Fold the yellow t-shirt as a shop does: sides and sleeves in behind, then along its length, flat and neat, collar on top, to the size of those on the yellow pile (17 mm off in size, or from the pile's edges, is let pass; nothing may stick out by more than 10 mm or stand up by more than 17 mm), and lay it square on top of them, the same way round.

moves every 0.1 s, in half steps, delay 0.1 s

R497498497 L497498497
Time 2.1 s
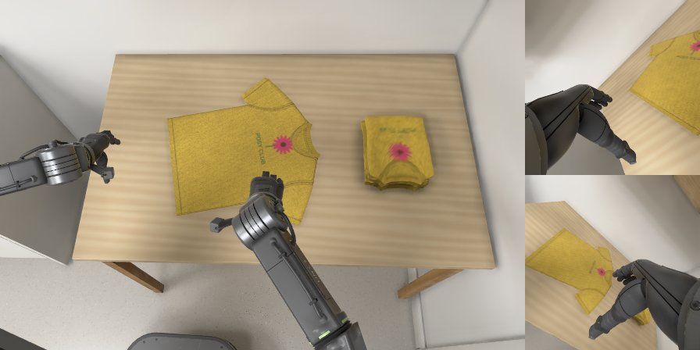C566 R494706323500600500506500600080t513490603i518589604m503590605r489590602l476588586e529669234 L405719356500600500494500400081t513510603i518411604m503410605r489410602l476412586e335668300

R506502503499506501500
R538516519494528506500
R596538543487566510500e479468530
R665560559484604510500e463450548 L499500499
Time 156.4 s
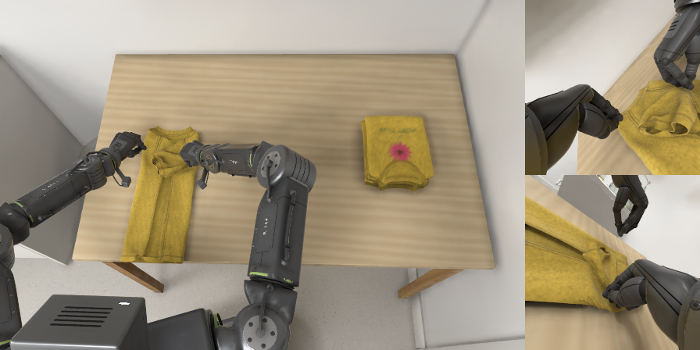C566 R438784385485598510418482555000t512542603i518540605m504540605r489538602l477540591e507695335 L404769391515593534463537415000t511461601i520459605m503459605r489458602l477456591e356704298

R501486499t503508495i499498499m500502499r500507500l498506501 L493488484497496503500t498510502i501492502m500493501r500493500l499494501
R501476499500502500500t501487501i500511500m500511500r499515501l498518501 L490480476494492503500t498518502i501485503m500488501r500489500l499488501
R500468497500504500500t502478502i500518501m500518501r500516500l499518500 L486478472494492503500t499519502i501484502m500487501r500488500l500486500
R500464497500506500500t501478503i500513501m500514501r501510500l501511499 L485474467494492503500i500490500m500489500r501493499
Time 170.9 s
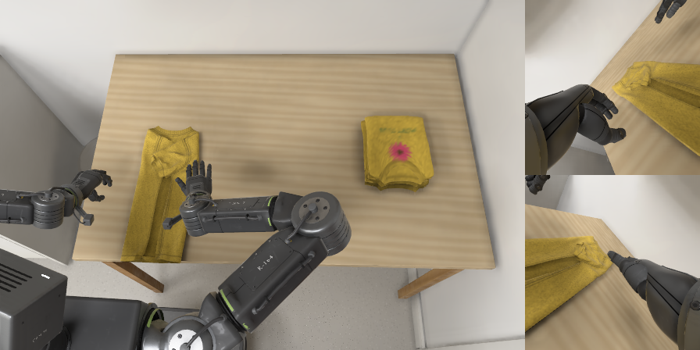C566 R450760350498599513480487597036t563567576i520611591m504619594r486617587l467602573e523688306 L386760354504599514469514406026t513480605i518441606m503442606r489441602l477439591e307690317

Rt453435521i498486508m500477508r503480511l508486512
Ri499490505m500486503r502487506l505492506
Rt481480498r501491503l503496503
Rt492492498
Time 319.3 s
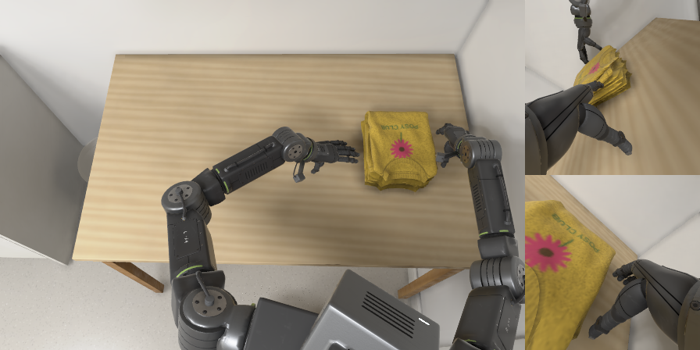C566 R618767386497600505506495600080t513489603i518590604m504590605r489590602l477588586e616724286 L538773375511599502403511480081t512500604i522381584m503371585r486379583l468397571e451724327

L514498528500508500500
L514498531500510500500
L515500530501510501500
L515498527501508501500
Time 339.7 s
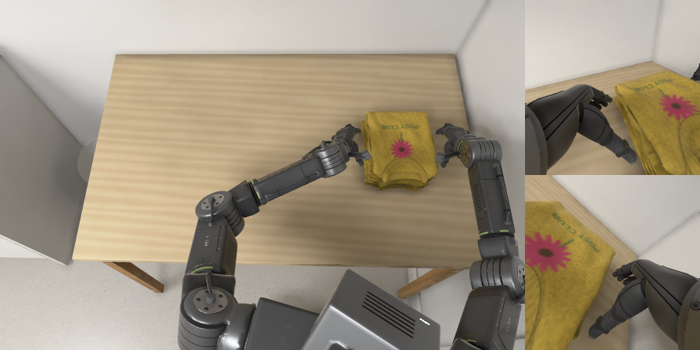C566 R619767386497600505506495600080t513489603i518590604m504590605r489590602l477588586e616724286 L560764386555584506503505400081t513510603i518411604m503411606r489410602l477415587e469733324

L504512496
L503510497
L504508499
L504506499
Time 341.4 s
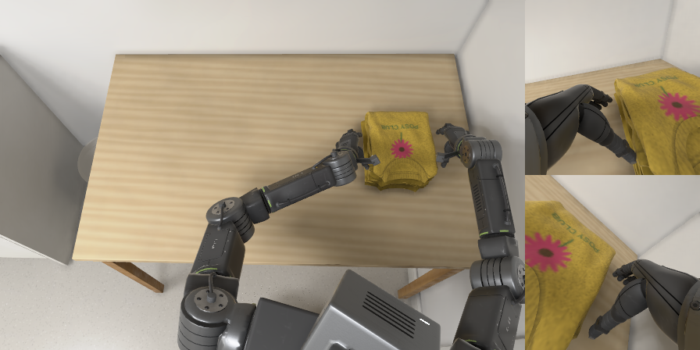C566 R619767386497600505506495600080t513489603i518590604m504590605r489590602l477588586e616724286 L563767385553584513515505401081t513510603i518411604m503411605r489410602l477415587e475736322

L511498497
L511498497
L511498497
L511498497
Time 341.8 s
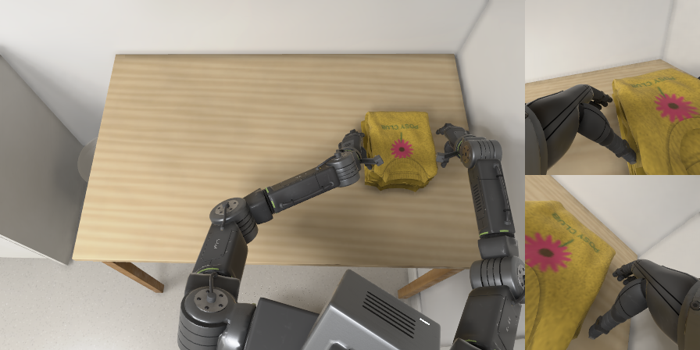C566 R619767386497600505506495600080t513489603i518590604m504590605r489590602l477588586e616724286 L565767385553584513515505401081t513510603i518411604m503411606r489410602l477415587e477736322

hold
hold
hold
hold
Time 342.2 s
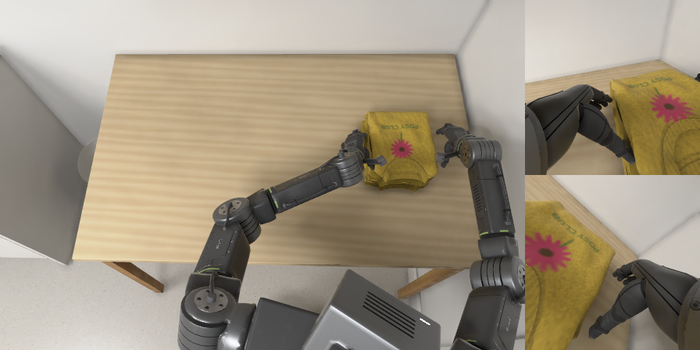C566 R619767386497600505506495600080t513489603i518590604m504590605r489590602l477588586e616724286 L567767385553584513515505401081t513510603i518411604m503411606r489410602l477415587e478736322

L494498500
L492498500
L486498500
L484498498e486496506
L483498500
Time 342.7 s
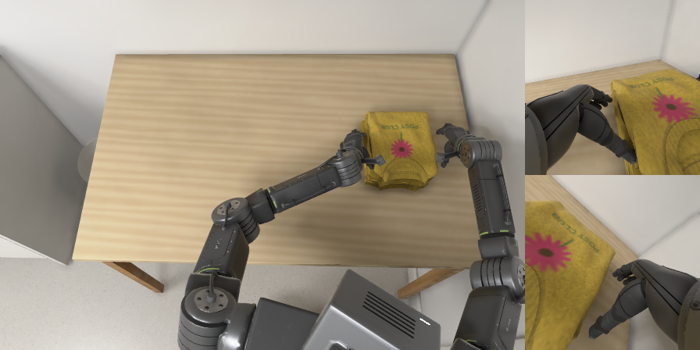C566 R619767386497600505506495600080t513489603i518590604m504590605r489590602l477588586e616724286 L565767385553584513515505401081t513510603i518411604m503411606r489410602l477415587e477736322

L482496501
L480494500
L482492498
L482492498
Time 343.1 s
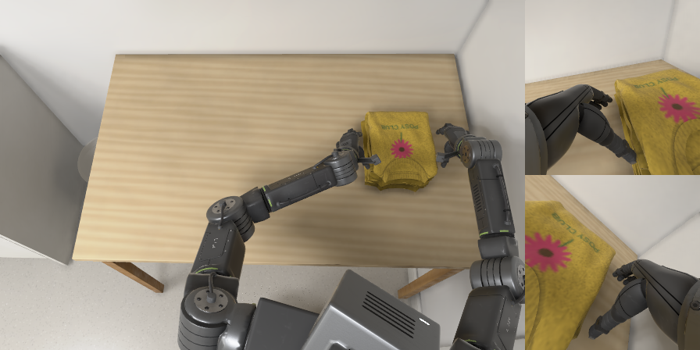C566 R619767386497600505506495600080t513489603i518590604m504590605r489590602l477588586e616724286 L563767385553584513515506401081t513510603i518411604m503411606r489410602l477415587e474736323

L482490498
L484488498
L486488500
hold
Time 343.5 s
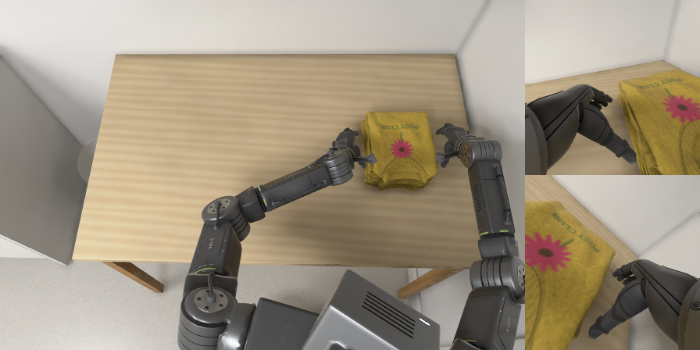C566 R619767386497600505506495600080t513489603i518590604m504590605r489590602l477588586e616724286 L560765385553584513516505401081t513510603i518411604m503411606r489410602l477415587e471735323

hold
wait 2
R499494499 L497494497
R497484497e499482504 L497484497e500484503
R497470497e499466504 L497470497e501468501
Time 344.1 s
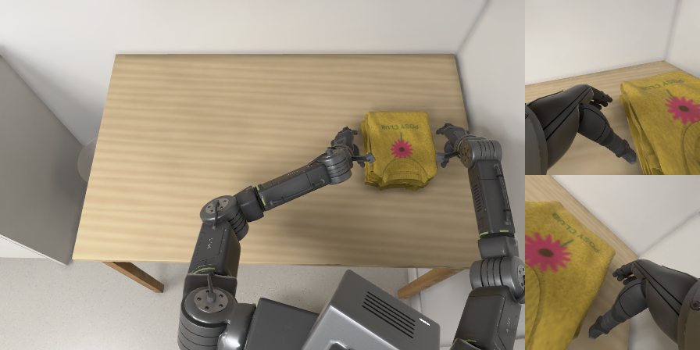C566 R619767386497600505506495600080t513489603i518590604m504590605r489590602l477588586e616724286 L559764385553584513515505401081t513510603i518411604m503411606r489410602l477415587e471735323

R499452496e499450504 L499454499e501452501
R499438496e497442506 L499438499e503444503
R497432497e497440506 L499432499e503440503
R497434497e497440506 L499432499e503440503
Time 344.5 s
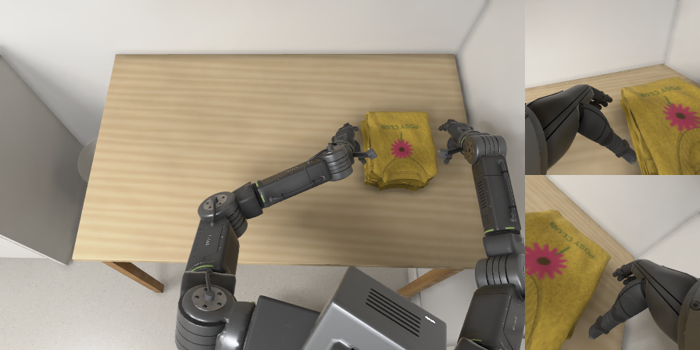C566 R619759386497600505506495600080t513489603i518590604m504590605r489590602l477588586e617715285 L559757385553584513515506401081t513510603i518411604m503411605r489410602l477415587e471726323

R497440497e497440506 L499440499e501442501
R499444499e496442504 L499444499e503444500
R499442499e494442506 L499444496e503444500
R497442497e494442506 L499442496e503444500
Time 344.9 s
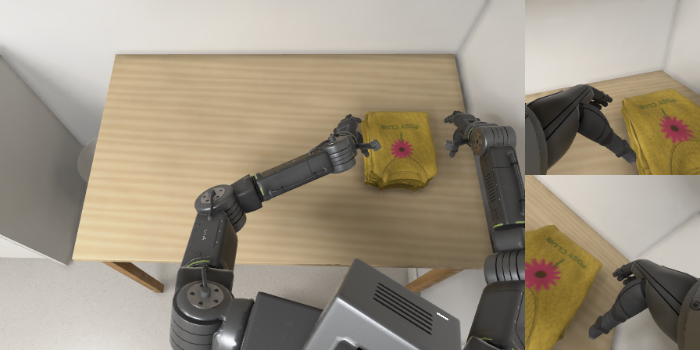C566 R619750386497600505506495600080t513489603i518590604m504590605r489590602l477588586e617708285 L559748385553584513515506401081t513510603i518411604m503411606r489410602l477415587e471719324

R497440497e496440504 L499442496e503442500
R497442497e496440504 L499442499e503442500
R499444496e494442506 L499446499e503442500
R499454496e491444506 L499454499e504446499
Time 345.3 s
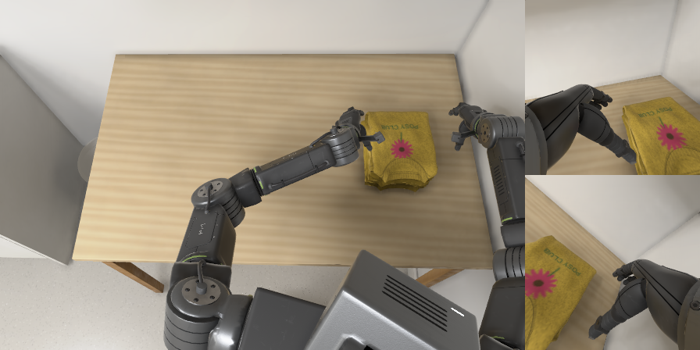C566 R619739386497600505506495600080t513489603i518590604m504590605r489590602l477588586e617696285 L559737385553584513515505401081t513510603i518411604m503411606r489410602l477415587e471707323

R497470497e493460504 L499468499e504460499
R499484499
L499494499
hold
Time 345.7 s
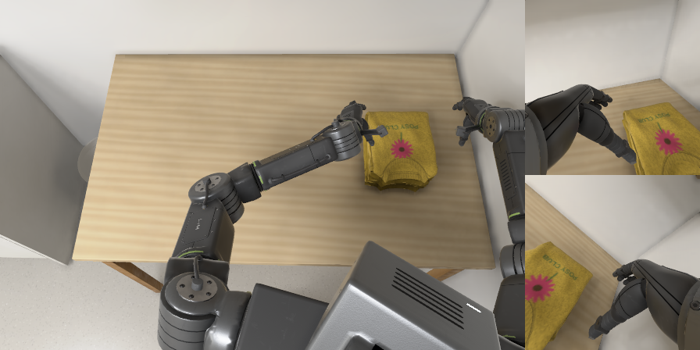C566 R618735386497600505506495600080t513489603i518590604m504590605r489590602l477588586e616692286 L559732385553584513515505401081t513510603i518411604m503411606r489410602l477415587e471702323

hold
hold
hold
B493500500
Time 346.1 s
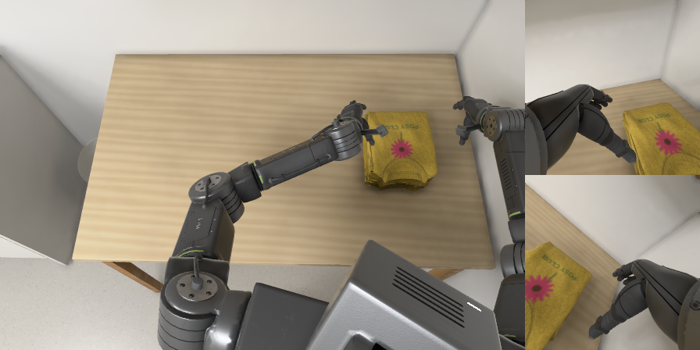C566 R619735386497600505506495600080t513489603i518590604m504590605r489590602l477588586e616692286 L560732385553584513515505401081t513510603i518411604m503411606r489410602l477415587e471702323

B482500500
B469500500
B457500500
B448500500
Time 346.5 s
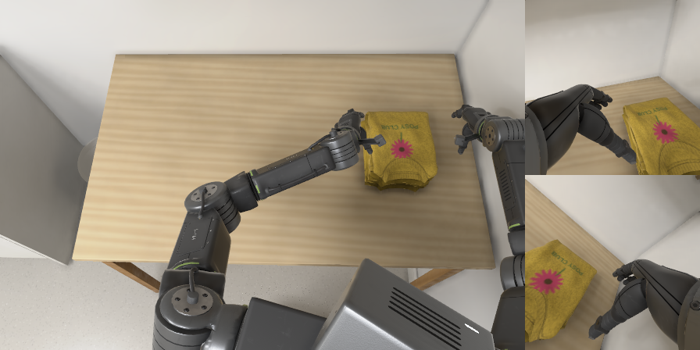C566 R615735375497600505506496600080t513489603i518590604m504590605r489590602l477588586e614692273 L556733374553584513515505401081t513510603i518411604m503411605r489410602l477415587e467703311

B441500500
B437500500
B437500501
B439500501
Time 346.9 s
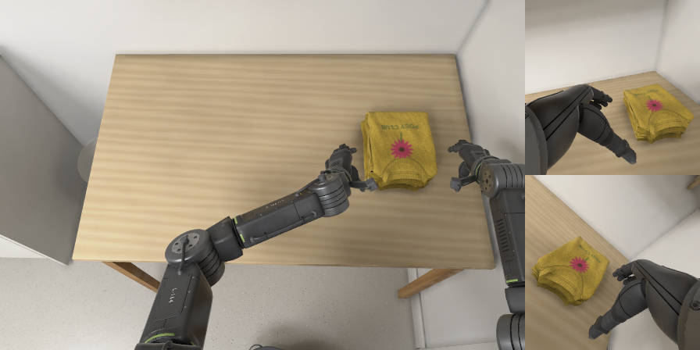C566 R608735349497600505505495600080t513489603i518590604m504590605r489590602l477588586e606692248 L549732348553584513516506401081t513510603i518411604m503411606r489410602l477415587e460702286

B444500500
B451500500
B461500500
B473500500
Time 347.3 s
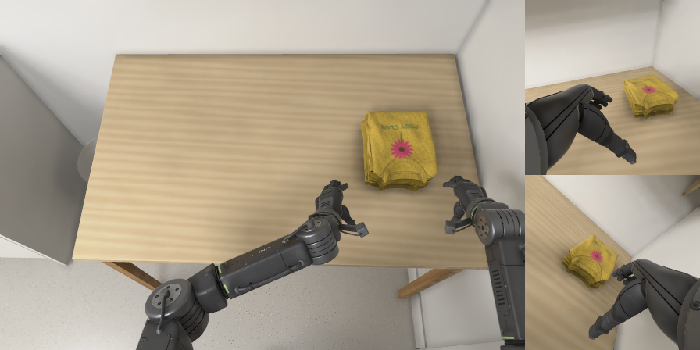C566 R602734328497600505505495600080t513489603i518590604m504590605r489590602l477588586e599691228 L543732327553584513516506401081t513510603i518411604m503411606r489410602l477415587e454702265

B487500500
hold
hold
hold
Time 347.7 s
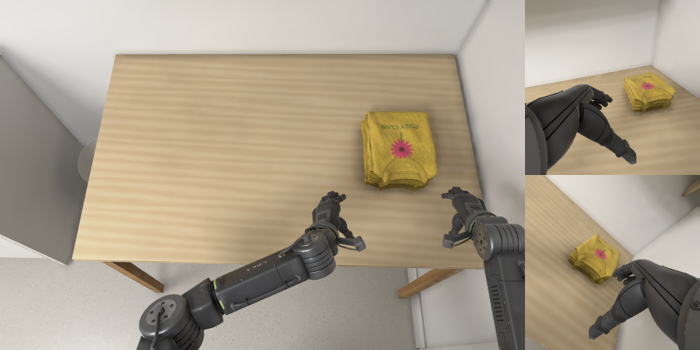C566 R601735326497600505505496600080t513489603i518590604m504590605r489590602l477588586e598691225 L542733325553584513516505401081t513510603i518411604m503411606r489410602l477415587e454702262

hold
hold
hold
hold
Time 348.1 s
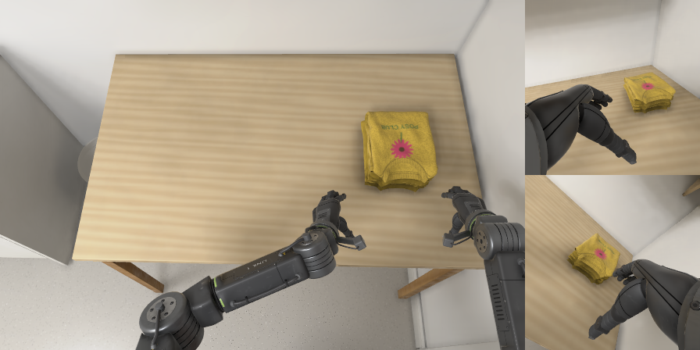C566 R601735325497600505505495600080t513489603i518590604m504590605r489590602l477588586e599692225 L542732324553584513516506401081t513510603i518411604m503411606r489410602l477415587e453702262

hold
hold
hold
hold
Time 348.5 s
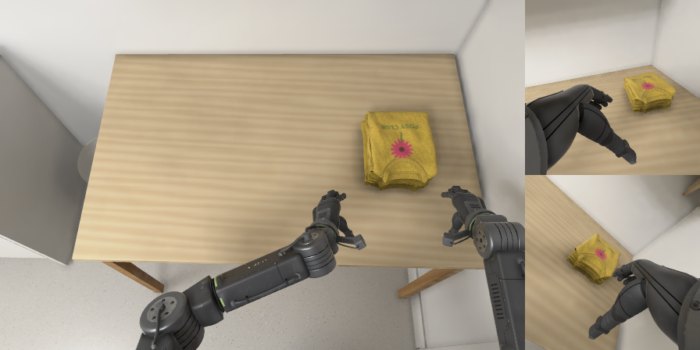C566 R601735326497600505505495600080t513489603i518590604m504590605r489590602l477588586e599691225 L542732325553584513516505401081t513510603i518411604m503411606r489410602l477415587e453702262

hold
hold
hold
hold
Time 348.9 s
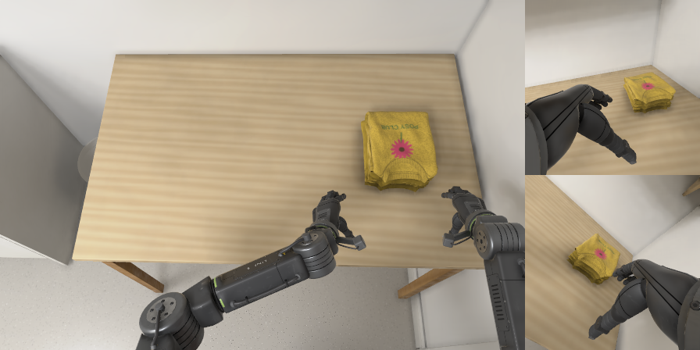C566 R601735325497600505505495600080t513489603i518590604m504590605r489590602l477588586e599691225 L542732325553584513516505401081t513510603i518411604m503411606r489410602l477415587e453702262

hold
hold
R499498496
hold
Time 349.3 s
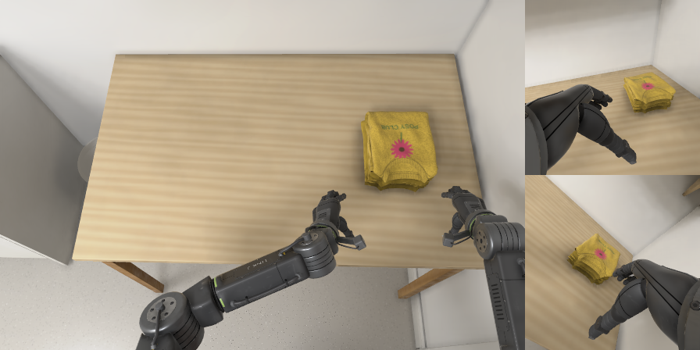C566 R601735325497600505505495600080t513489603i518590604m504590605r489590602l477588586e599692225 L542732325553584513516505401081t513510603i518411604m503411606r489410602l477415587e453702262

hold
hold
hold
hold
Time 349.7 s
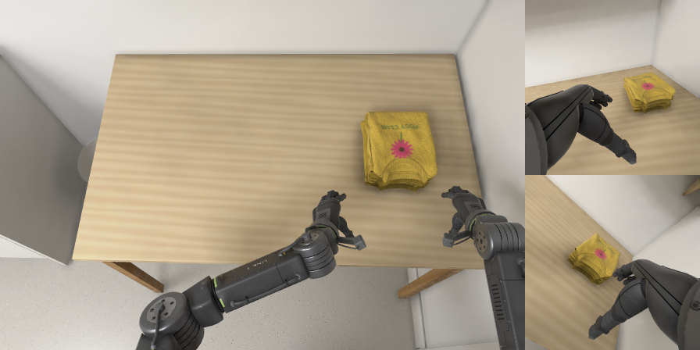C566 R601735325497600505505495600080t513489603i518590604m504590605r489590602l477588586e599692225 L542732325553584513516505401081t513510603i518411604m503411606r489410602l477415587e453702262

done
